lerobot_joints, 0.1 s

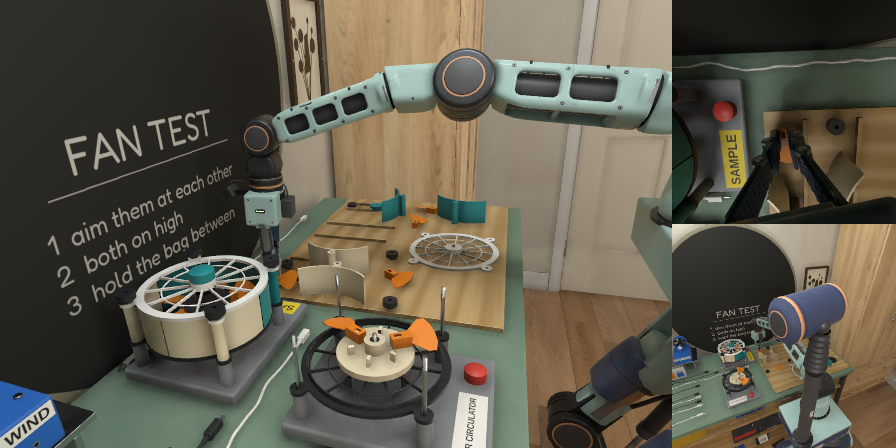R joints 2 76 25 32 -26 71 -1, 743 56 38, 5 1 -100, 22 -97 1, 13. Torso joints 355. Base. Camera 322 748 442, 35 -87 -36, -94 -35 -6
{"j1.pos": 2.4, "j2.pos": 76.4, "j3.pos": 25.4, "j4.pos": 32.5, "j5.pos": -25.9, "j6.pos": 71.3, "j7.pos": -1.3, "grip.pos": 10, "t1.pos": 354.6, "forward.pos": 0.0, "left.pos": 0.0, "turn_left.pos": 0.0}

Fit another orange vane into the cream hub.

{"j1.pos": 2.5, "j2.pos": 73.2, "j3.pos": 25.5, "j4.pos": 34.1, "j5.pos": -25.4, "j6.pos": 73.1, "j7.pos": -0.9, "grip.pos": 0, "t1.pos": 354.7, "forward.pos": 0.0, "left.pos": 0.0, "turn_left.pos": 0.0}
